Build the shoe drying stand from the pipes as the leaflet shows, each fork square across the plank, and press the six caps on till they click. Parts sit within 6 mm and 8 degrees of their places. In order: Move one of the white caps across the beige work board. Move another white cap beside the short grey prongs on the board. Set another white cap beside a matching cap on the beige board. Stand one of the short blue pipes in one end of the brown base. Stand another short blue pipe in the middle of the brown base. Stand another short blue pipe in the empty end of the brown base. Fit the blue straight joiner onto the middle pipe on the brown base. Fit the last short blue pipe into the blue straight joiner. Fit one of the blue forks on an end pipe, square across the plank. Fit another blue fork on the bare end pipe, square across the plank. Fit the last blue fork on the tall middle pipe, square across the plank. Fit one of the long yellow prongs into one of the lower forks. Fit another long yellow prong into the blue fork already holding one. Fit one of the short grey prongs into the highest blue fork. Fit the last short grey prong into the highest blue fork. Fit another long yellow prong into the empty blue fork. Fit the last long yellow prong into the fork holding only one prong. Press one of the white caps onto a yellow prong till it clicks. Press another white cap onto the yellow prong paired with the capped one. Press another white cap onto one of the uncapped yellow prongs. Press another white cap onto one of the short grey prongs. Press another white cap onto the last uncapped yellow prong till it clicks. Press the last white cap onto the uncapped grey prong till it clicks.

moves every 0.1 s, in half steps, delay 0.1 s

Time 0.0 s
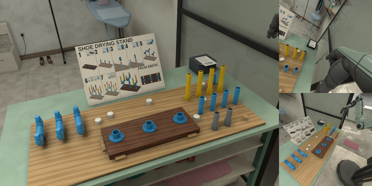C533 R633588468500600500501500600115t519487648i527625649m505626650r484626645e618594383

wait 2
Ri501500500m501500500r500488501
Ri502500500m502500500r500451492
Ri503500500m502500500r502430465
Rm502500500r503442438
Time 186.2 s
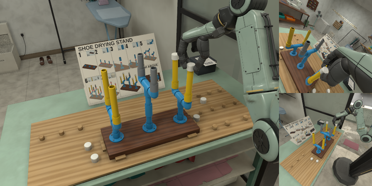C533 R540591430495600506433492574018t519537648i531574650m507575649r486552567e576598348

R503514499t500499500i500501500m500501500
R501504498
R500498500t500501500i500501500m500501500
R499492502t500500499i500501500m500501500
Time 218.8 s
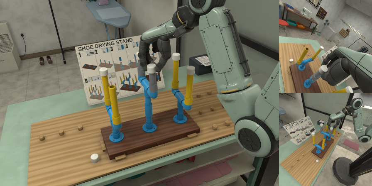C533 R508582420492599507422489562010t517542647i533578651m507564645r486552567e567596356

hold
hold
hold
hold
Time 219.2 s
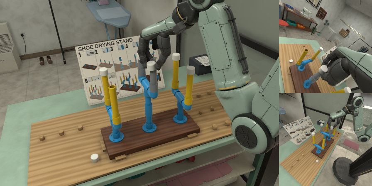C533 R507581419492599507422489562011t518541647i532578651m507564646r486552567e566596356

R498482499t502512496i498489497m500499499
R492466497t500501500i500500501m500500501
R463468490t500499500i500501500m500501500
R431478480m500501500
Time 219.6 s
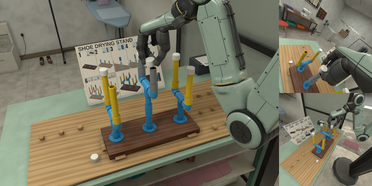C533 R504576418492599507422489562013t518540647i533580652m507565646r486552567e562594361

R413494472t500499500i499500499m500502500
R406512470498500499500
R410526468498500499500
R421534471498502499500
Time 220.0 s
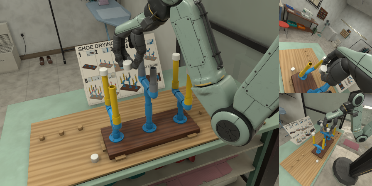C533 R485578412494600506422491562016t517539647i532581651m507567646r486552567e553593360

R444536479
R466532486499500502500
R486520493t500500499
hold
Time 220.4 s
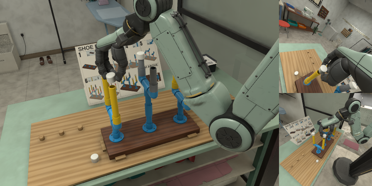C533 R476584408494600506423492563016t517539647i532581651m507567646r486552567e552593356

hold
hold
Rt502498502i499494499m501509504r501496513
Ri499493498m501505503
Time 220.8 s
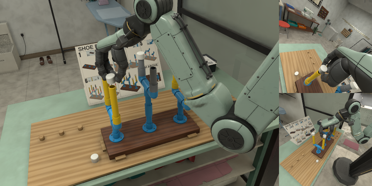C533 R476584408494600506423492563017t518538647i532580651m507569647r486551570e553593356

Rt502502500i499493498m501502501r500498507
Ri499497499r500501497
Rt501504499i500497500m500498500r500500496
Rr500501497
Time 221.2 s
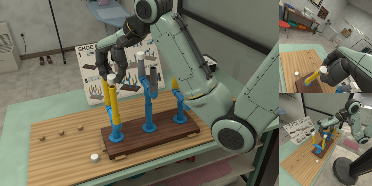C533 R476584408494600506423491563019t519536648i531577650m508571649r487549575e553593356

R499502502t500504499
R498512503493500500500t500503500
R497520505487500501500
R498520506t501502500i499497499m500501500
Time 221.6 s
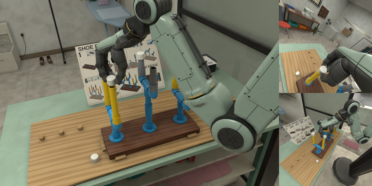C533 R476587409494600501423494563018t518536648i532576651m508570649r487550574e553593357

R501516503497500501500
R501516498t501501499r500499501
R501516498r500499502
Rt501501500
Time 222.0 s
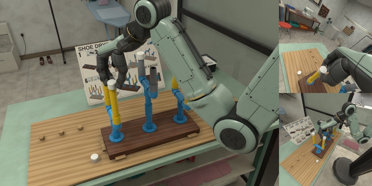C533 R476590409493600500423495563019t518535648i531576650m508571649r487549574e555594356

Rr500500502
R500500500
hold
Rr500500501
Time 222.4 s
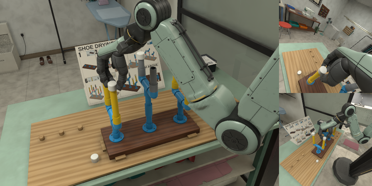C533 R476591409493600500423495563020t518534649i531576650m508571649r487549576e555594356

hold
R500504500t501511497i499496499m500497499
R500512500t503524492i498490497m499492496r500500498
R500518500t504534487i498484495m499486494r500500497
R500520500t506535485i497479492m499487494r500500497
